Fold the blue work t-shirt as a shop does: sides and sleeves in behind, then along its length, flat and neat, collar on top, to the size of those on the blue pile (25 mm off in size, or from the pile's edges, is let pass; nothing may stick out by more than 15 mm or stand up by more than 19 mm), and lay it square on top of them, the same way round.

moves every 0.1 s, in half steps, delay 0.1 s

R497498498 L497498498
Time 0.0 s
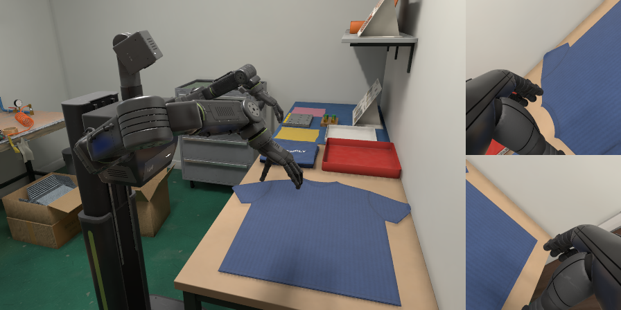C521 R525602455500600500595500468080t513490603i518589604m503590605r489590602l476588586e451547407 L529596582500600500405500532081t513510603i518411604m503410605r489410602l476412586e455584633

L498498496
L500500488499500502500
L504502476496500502500
R498500499 L507506457495502504500
Re502500501 L511508440493502507500e547488488
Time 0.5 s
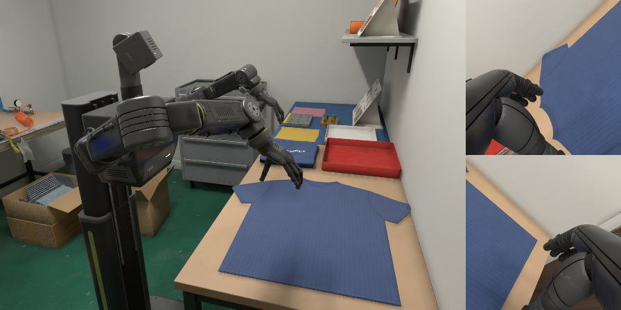C521 R525602455500600500595500468080t513490603i518589604m503590605r489590602l476588586e451547407 L530597580499600499405499532081t513510603i518411604m503410605r489410602l476412586e456583633

L512508424495500508500e559478484
L512508417495498511500
L511506414500494512500
Re500500500 L509506420504490512500e564434468
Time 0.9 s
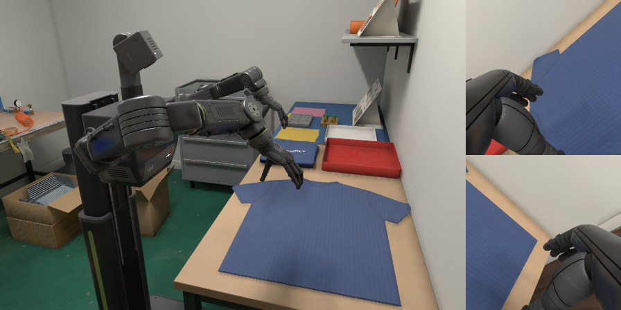C521 R525602455500600500595500468080t513490603i518589604m503590605r489590602l476588586e451547407 L532598568493600496405495532081t513510603i518411604m503410605r489410602l476412586e464580631

L508504433508482510500e555416464
L508500455514472507500e537396465
L509496487519462503500e516380465
L510490521520452499500e494378465
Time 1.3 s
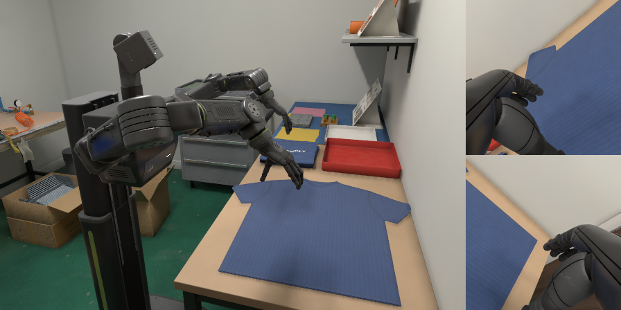C521 R525602455500600500595500468080t513490603i518589604m503590605r489590602l476588586e451546407 L534599557488599500403488522081t513510603i518411604m503410605r489410602l476412586e474568625

L511480555522442493500e470376469
L509470588519432489500e447378472
L505458616518426483500e428386474
L496450636513422480500e412398478
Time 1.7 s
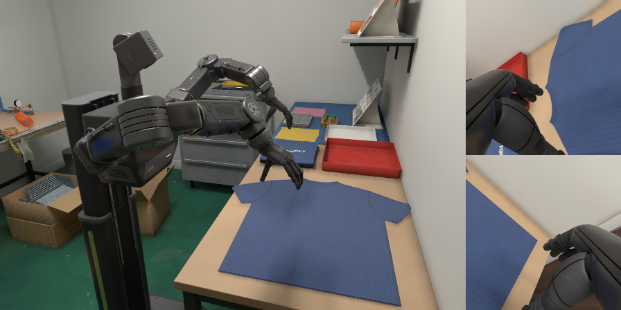C521 R525602455500600500595500468080t513490603i518589604m503590605r489590602l476588586e451546407 L536596566490599507401491488081t513510603i518411604m503410605r489410602l476412586e471549620

L484446648511422476500e403414480
L473444650507424476500e399430482
L464448642504430476500e404446485
L460454627500438478500e415462487
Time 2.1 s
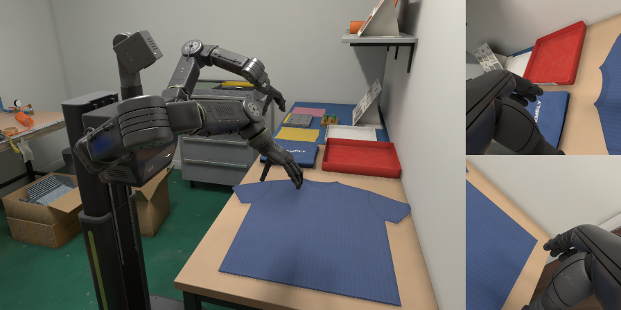C521 R525602455500600500595500468080t513490603i518589604m503590605r489590602l476588586e451546407 L535588590499600509415504447081t513510603i518411604m503410605r489410602l476412586e455534618

L461464603499450483500e428474489
L467474576499462487500e449484490
L476484547501476491500e468490494
L487492523501488496500e486494496
